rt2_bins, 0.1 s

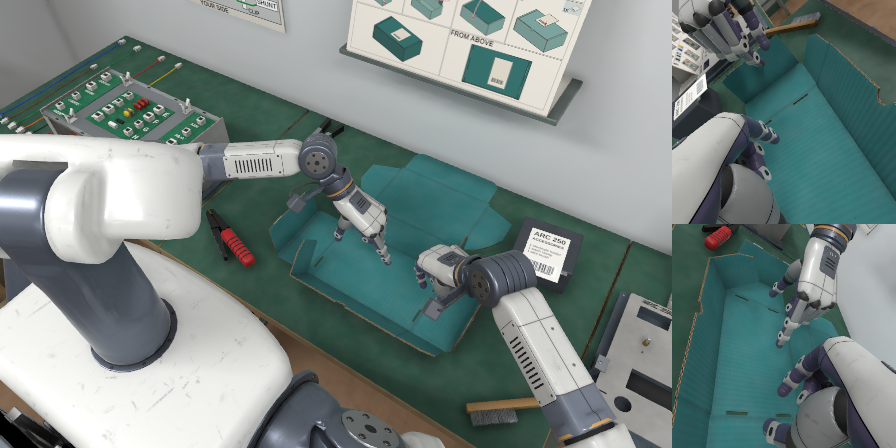R 465 -136 113, 5 8 -100, 44 89 9, 13, tips 15 27 124, 15 66 125, 7 44 74, -9 40 66, -21 39 60. L 510 35 73, 0 0 -100, -1 100 0, 72, tips 16 12 123, 15 -105 123, 6 -43 75, -10 -40 66, -22 -39 60. Base. Camera -25 -306 913, 51 39 -77, 55 -83 -5

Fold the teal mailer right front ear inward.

0 124 126 129 128 128 123 221 128 128 128 128 128 128 128 128 128 128 128 128 128 128 128 128 127 125 128 128 128 65 128 128 128 128 128 128 128 128 128 128 128 128 128 128 128 128 128 128
